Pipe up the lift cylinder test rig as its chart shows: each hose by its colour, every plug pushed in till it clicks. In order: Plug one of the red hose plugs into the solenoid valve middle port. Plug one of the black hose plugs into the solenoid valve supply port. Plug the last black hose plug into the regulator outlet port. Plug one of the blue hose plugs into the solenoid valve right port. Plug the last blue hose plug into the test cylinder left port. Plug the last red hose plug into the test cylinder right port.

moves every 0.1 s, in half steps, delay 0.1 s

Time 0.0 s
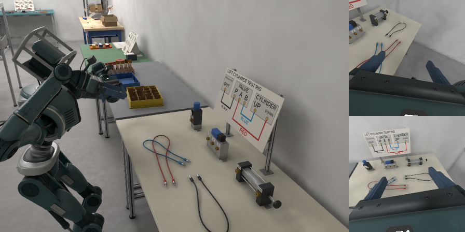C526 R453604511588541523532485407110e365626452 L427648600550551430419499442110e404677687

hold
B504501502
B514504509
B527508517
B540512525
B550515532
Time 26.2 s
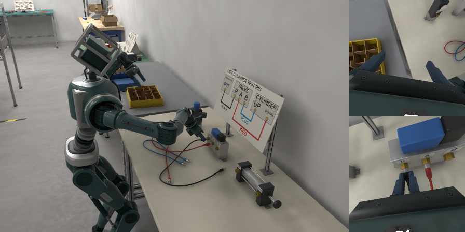C526 R545713611555581520534500406012e494658529 L448673724558581491485500401110e363681735

R500500500498500501515
hold
R500500500
hold
R500500500
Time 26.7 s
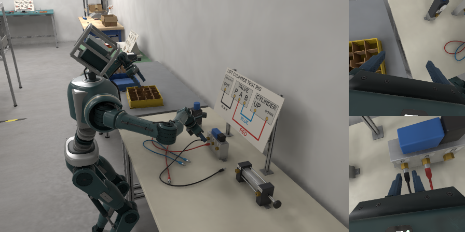C526 R545713611554582520534500406027e494658530 L448673724558581491485500401110e363681735

R496492498
R490480495
R484462485500498500500
R481452472502496499500
R488458449502494499500
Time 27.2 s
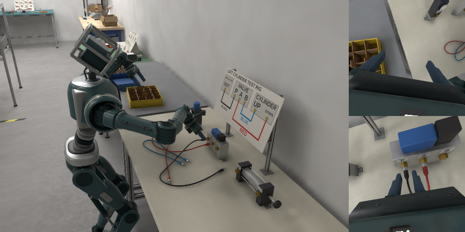C526 R542707609554582520535500406027e493656527 L448673724558581491485500401110e363681735

R500472429500490500500e463482432
R515490410500486500500e449486420
R526504401502486499500e442494421
R530512397502486499500e439498426
R532514396500484497500
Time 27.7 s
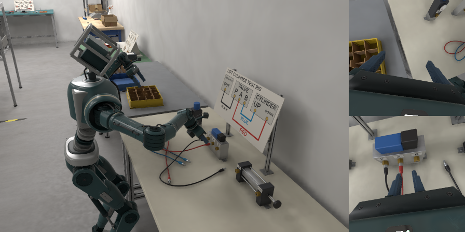C526 R544703590553581526544500410027e482652509 L448673724558581491485500401110e363681735

R532516396500484497500
R532516396502486499500
R530512400502486499500
R528510407500486497500
R521510429500488497500
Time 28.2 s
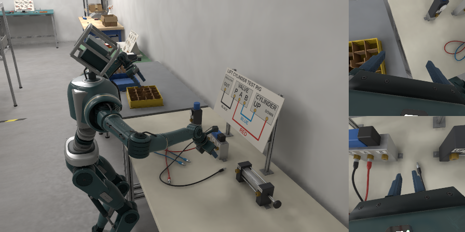C526 R553707560550579535556500417027e468653496 L448673724558581491485500401110e363681735

R513508454
R507504478500496500500
hold
hold
hold
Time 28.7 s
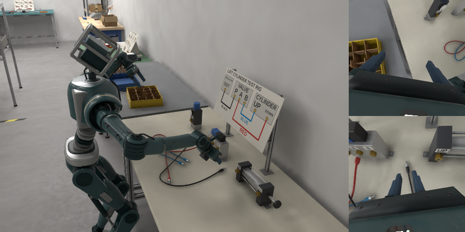C526 R556708552549579537560500420027e465653494 L448673724558581491485500401110e363681735

hold
R507510505
R513522510
R524542516
R531554521
R530558519
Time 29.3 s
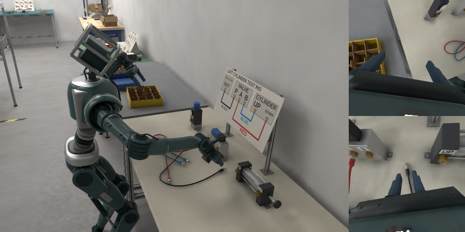C526 R559714554549579537561500420027e468654496 L448673724558581491485500401110e363681735

R523552514
R513542510e523510520
R507534505e513504512
R503522503
R500512500
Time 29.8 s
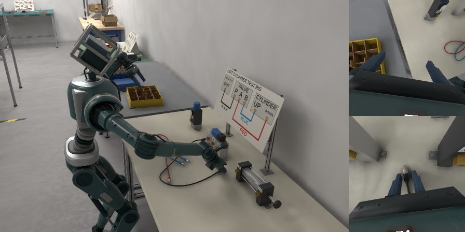C526 R564726557549579537560500420027e475658502 L448673724558581491485500401110e363681735

hold
hold
R500508500500500503472
hold
hold
hold
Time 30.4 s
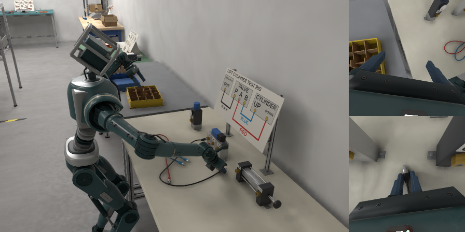C526 R564726556550579537560499420015e475658502 L448673724558581491485500401110e363681735

hold
hold
R497508503
R492504488
R485500468
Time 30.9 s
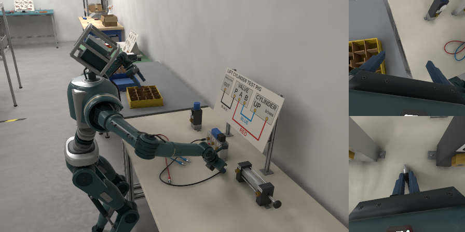C526 R564726556550578537560500420012e475658502 L448673724558581491485500401110e363681735

R478490437498502501500
R474478417500504500500
R467460415500504500500
R459448427500504500500
R452430444500504500500
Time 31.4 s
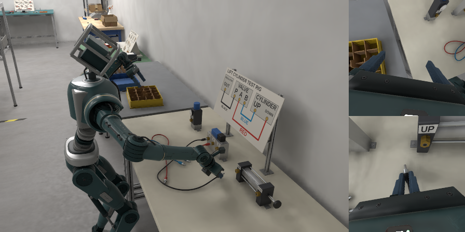C526 R558721541550579536559500419012e465655494 L448673724558581491485500401110e363681735

R445420463500504500500
R438418490500506500500
R438424517500506500500
R440444549498506501500
R442464576
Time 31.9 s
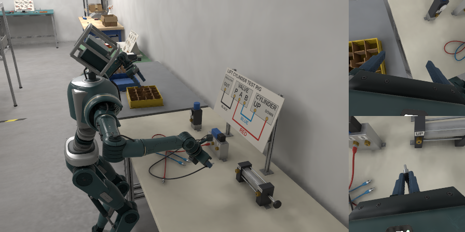C526 R541700535552579533554499416012e447650485 L448673724558581491485500401110e363681735

R449482594501504502500
R456494602501506502500
R461500605500506500500
R464506605500506500500
R465510607
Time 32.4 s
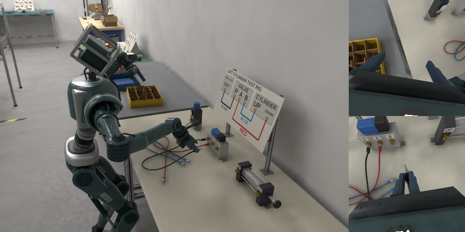C526 R529697561553579530550499413012e450650486 L448673724558581491485500401110e363681735

R465510607503504500500e579512540
R465510607502506499500e587510555
R465510607500506500500
R465512607501506502500
R464512605501506502500
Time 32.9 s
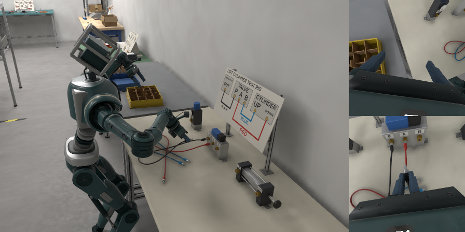C526 R520700589555579528546500411012e472653499 L448673724558581491485500401110e363681735

R465510607500506500500
R467510605500506500500e576516616
R467510605e563514620
R465510607502504499500e552518624
R464512605502506499500e540516629
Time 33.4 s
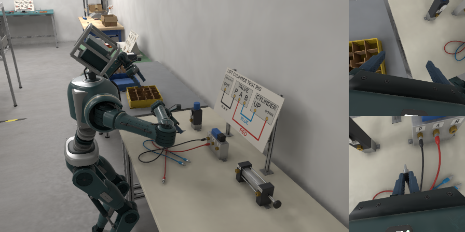C526 R511703617556579525542500409012e493658527 L448673724558581492485500401110e363681735

R464512605500506500500
R465508607500504500500
R465510604501504502500
R473512600501504502500
R483516597500504500500
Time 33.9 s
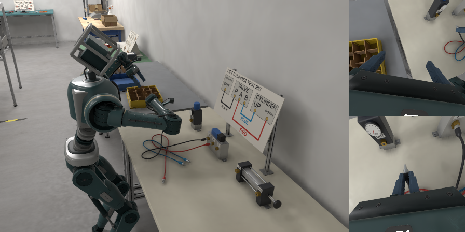C526 R502706645557579523537500407012e499663561 L448673724558581492485500401110e363681735

R504524581500504500500
R524530561
R531526536
R528518518502500499500
R518508506
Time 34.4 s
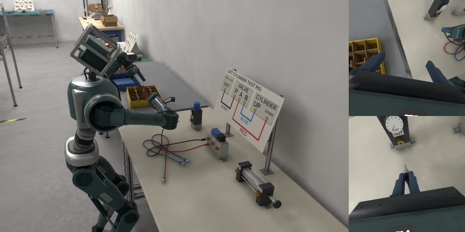C526 R506712662558579521534500406012e496666579 L448673724558581492485500401110e363681735

hold
hold
hold
R511500504
R523500509
R536500514
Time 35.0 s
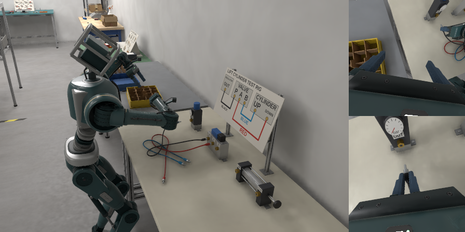C526 R508713663558579521534500406012e495667579 L448673724558581491485500401110e363681735

R546498516
R541498514
R529498512
R514500507
R505500503
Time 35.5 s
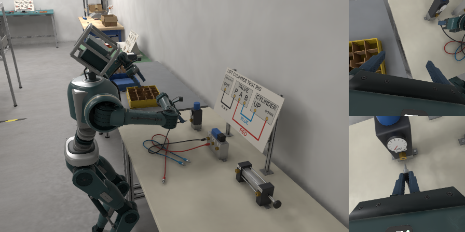C526 R518712666558579521534500406012e495666581 L448673724558581491485500401110e363681735

hold
hold
R506500500
R511502504
R517502507
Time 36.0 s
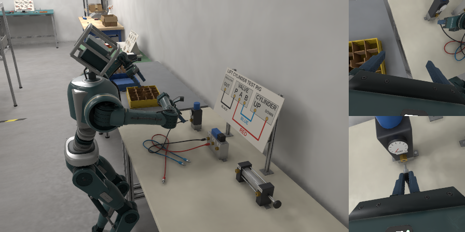C526 R518712667558579521534500406012e495666581 L448673724558581491485500401110e363681735

R518500508
R515500505
R511500504
hold
hold
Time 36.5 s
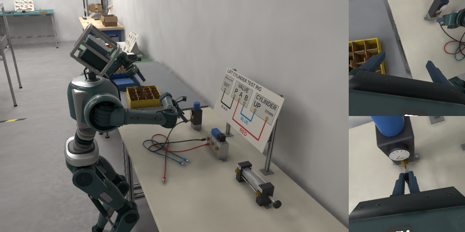C526 R522713668558579521534500406012e495666582 L448673724558581491485500401110e363681735

hold
R511500501
R518498503
R527498503502502496500
R530498501
R534498500502504493500
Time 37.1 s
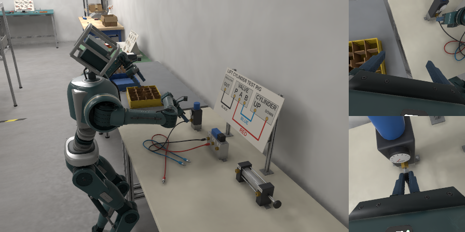C526 R524713669557579521535500406012e495666583 L448673724558581491485500401110e363681735

R538496499
R531496497501506492500
R529496496
R519498497500502494500
R507498499500500497500e502494499
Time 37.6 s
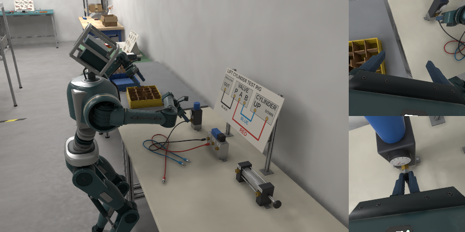C526 R525713669558579521534500406012e494666583 L447673724558581491485500401110e363681735

R499500498e502492499
R495500497499500498500
R492500497500500500500
hold
hold
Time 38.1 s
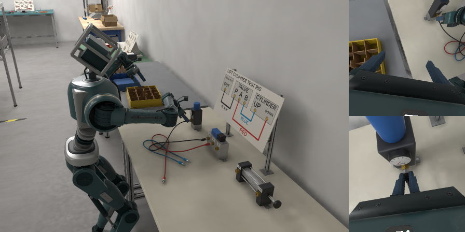C526 R525713669558579521535500406012e495665583 L448673724558581491485500401110e363681735

R496500498
R500500500498500501515
hold
hold
R500500500
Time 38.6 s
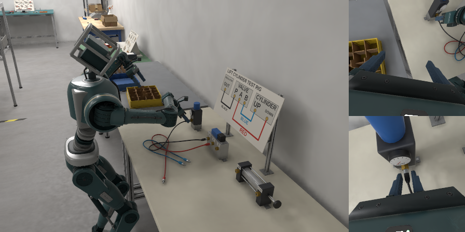C526 R525713669558579521535500406027e495665583 L448673724558581491485500401110e363681735

R500498500
R496490498
R489480494500502500500
R481466484500504500500
R475454474500508500500
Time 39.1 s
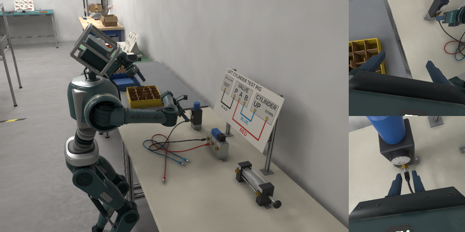C526 R523710668558579521534500406027e495664583 L448673724558581491485500401110e363681735

R474456451498518501500
R477468430498528504500
R485486410498534504500
R491500397498538504500
R493508390498540504500e512494437
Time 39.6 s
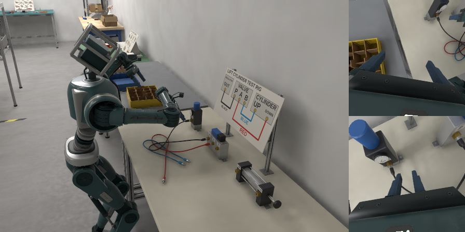C526 R517702651559580508513500401027e498660575 L448673724558581491485500401110e363681735

R493510390500540503500e510478438
R493512390500538503500e507466438
R491512389498538504500e505458438
R491512389498540504500e502456438
R491512392500540506500e498462436 Le501500502
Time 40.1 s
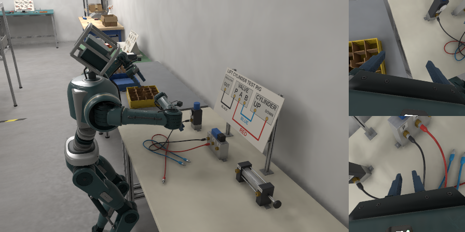C526 R515704625557581490482501402027e500655558 L448673724558581491485500401110e363681734

R491512392500540506500e494462431
R491512392501540504500e488478428
R491510394500538503500e486494428
R490510403500536503500
R494504429500528503500
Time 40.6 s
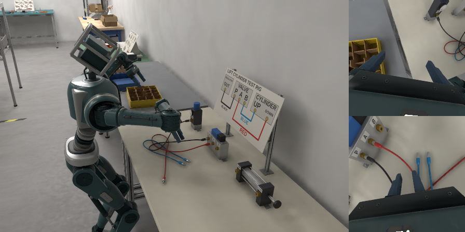C526 R512707597547584472449500414027e498648540 L448673724558581491485500401110e363681734

R495508451500518503500
R498502476
hold
hold
hold
R507510496500502500500
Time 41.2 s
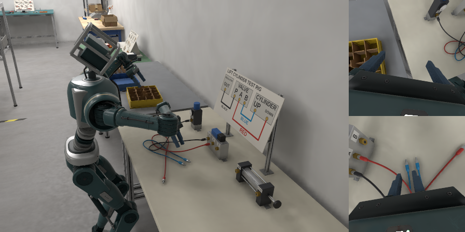C526 R511708586542584466437500422027e495649531 L448673724558581491485500401110e363681734

R512524490
R521542482500502500500
R527552477500504500500
R526556478
R520552483
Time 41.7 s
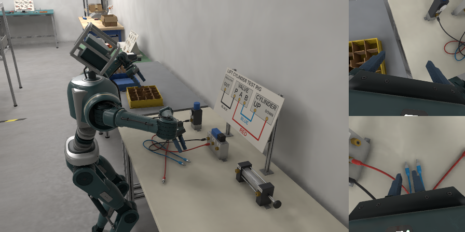C526 R516716582541584465435500424027e494652529 L448673724558581491485500401110e363681734

R512544490
R506534495
R502522499
R500512500
R500504500
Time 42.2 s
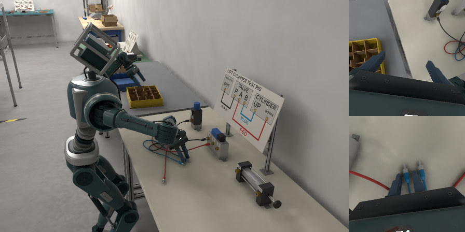C526 R519726579541584465435500424027e493657528 L448673724558581491485500401110e363681734

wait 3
R500506500
hold
R500510500
hold
hold
R500508500
R500506500501500502472
hold
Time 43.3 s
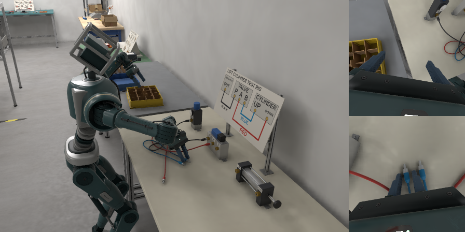C526 R519726580542584465435500424027e493657528 L448673724558581491485500401110e363681734

hold
hold
hold
hold
R500504497
R500490497
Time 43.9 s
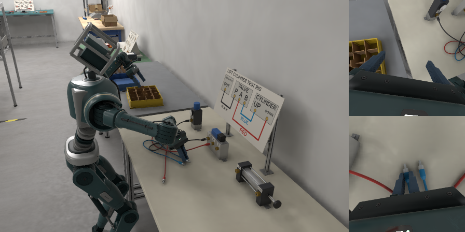C526 R519726580541584465435500424012e493657528 L448673724558581491485500401110e363681734

R502470499500496500500e499478493
R503448500500486500500
R504438499500476500500
R510440497500468500500
R516446491500464500500
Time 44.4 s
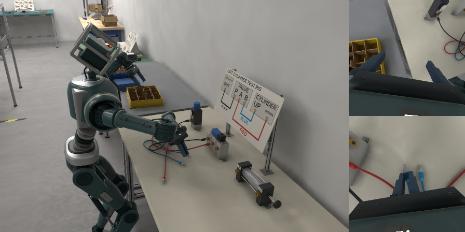C526 R519717579544584469443500418012e492652524 L448673724558581491485500401110e363681734

R524458482500462500500
R530468474500460500500
R536484469500460500500
R539496466500462500500
R544504468500462500500
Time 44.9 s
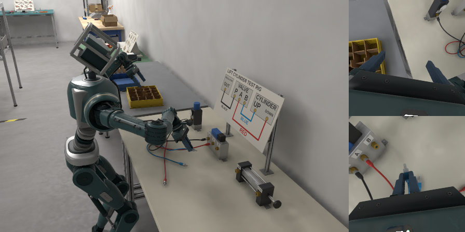C526 R525707575551584485471500404012e483647510 L448673724558581491485500401110e363681734

R543506473500460500500
R540506494500460500500
R534502518500460500500e496492498
R528502539500460500500
R525504550500462500500
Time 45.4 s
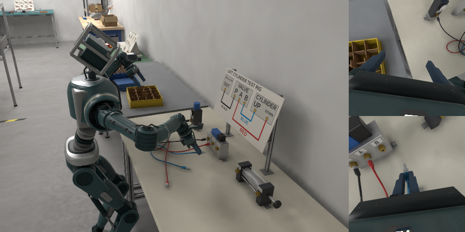C526 R536708571553585506510500401012e475648502 L448673724558581491485500401110e363681734

R530514548500470500500
R540520540500480500500
R538520528500488500500
R527516516
R514508507
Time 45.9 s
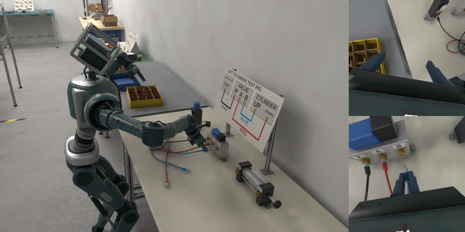C526 R545712582550585518534500406012e482648509 L448673724558581491485500401110e363681734

hold
hold
hold
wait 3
R499500498
hold
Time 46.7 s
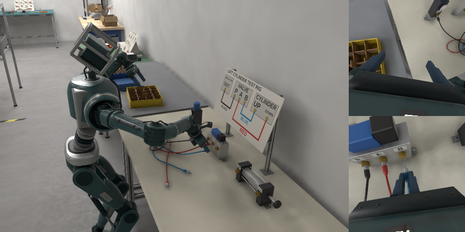C526 R547713583550585518534500406012e483648510 L448673724558581491485500401110e363681734

hold
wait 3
R508500503
R514500507
R519500510
R521498509
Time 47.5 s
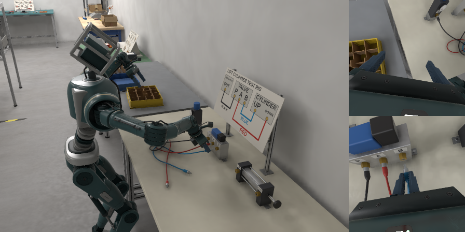C526 R548713583550585518534500406012e484648511 L448673724558581491485500401110e363681734

R517498507
R511500504
hold
hold
hold
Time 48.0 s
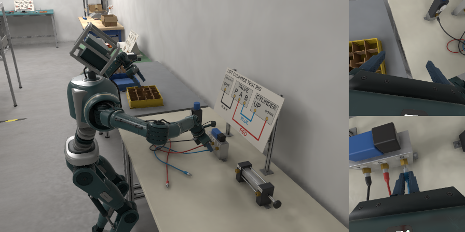C526 R551713584550585518534500406012e485648513 L448673724558581491485500401110e363681734

R508498503502500499500
R515496505
R522494507502500496500
R522492507502500493500
R525490508503500492500
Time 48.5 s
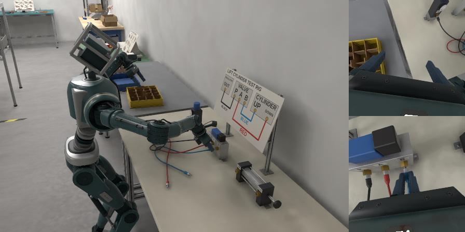C526 R553713585550585518534500406012e486648514 L448673724558581491485500401110e363681734

R529488509505500490500
R529488509
R521488506
R513492502500500494500
R503496500500500497500e499494498
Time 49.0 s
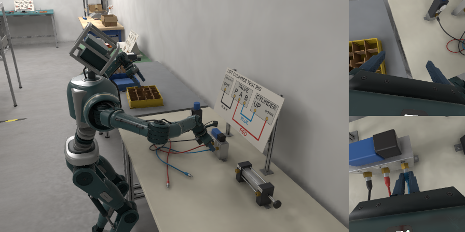C526 R554713585551584519534500406012e487649515 L448673724558581491485500401110e363681734

R496498498500500500500e496494495
R490498498e497496497
R489498496
hold
hold
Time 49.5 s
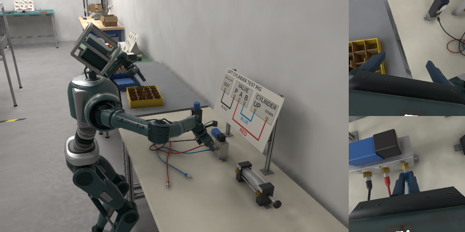C526 R554713585551584519534500406012e486648514 L448673724558581491485500401110e363681734

hold
R496498498
R499500498498500501516
R500500500
hold
